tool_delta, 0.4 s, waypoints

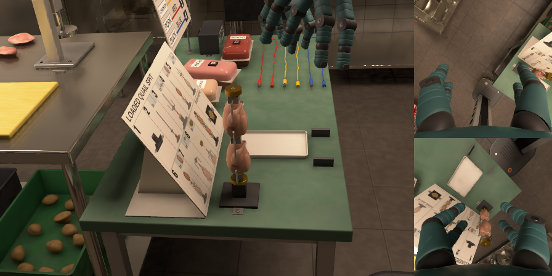R 138 383 983, 0 100 0, 55 0 -84, 59, tips 18 -37 131, 19 37 131, -19 37 131, -19 -38 131. L 111 257 631, -28 94 -20, -43 7 90, 112, tips 19 66 131, 19 -66 131, -19 -66 131, -19 66 131. Base. Camera 729, -5 53 85, 100 9 0

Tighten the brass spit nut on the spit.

done
